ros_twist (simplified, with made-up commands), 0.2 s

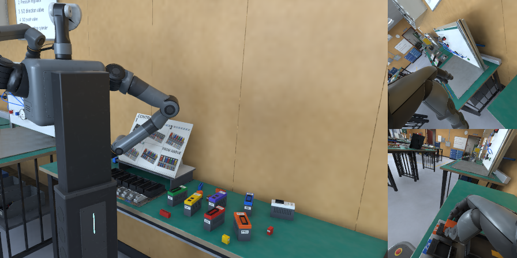R 250 -205 59, -8 42 -90, 98 19 1, 17, tips 17 30 124, 25 63 124, 6 63 124, -14 43 56. L 605 -52 552, 0 0 -100, -100 0 0, 96, tips 17 13 122, 29 -106 123, 6 -107 125, -18 -107 121. Base. Camera -1193 458 694, 70 -67 -24, -68 -73 4

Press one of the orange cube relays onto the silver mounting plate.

right_twist: {linear: {x: 0.000, y: -0.006, z: 0.003}, angular: {x: 0.00, y: 0.00, z: 0.00}}
right_gripper: {position: 0.018}
right_thumb: {thumb_x: -0.004, thumb_y: -0.051, thumb_z: 0.010}
right_index: {index_x: 0.000, index_y: 0.030, index_z: 0.005}
right_middle: {middle_x: 0.000, middle_y: 0.029, middle_z: 0.005}
right_ring: {ring_x: 0.000, ring_y: 0.000, ring_z: 0.000}
left_twist: {linear: {x: 0.000, y: 0.000, z: 0.000}, angular: {x: 0.00, y: 0.00, z: 0.00}}
left_gripper: {position: 0.096}
left_thumb: {thumb_x: 0.000, thumb_y: 0.000, thumb_z: 0.000}
left_index: {index_x: 0.000, index_y: 0.000, index_z: 0.000}
left_middle: {middle_x: 0.000, middle_y: 0.000, middle_z: 0.000}
left_ring: {ring_x: 0.000, ring_y: 0.000, ring_z: 0.000}
cmd_vel: {linear: {x: 0.000, y: 0.000}, angular: {z: 0.00}}
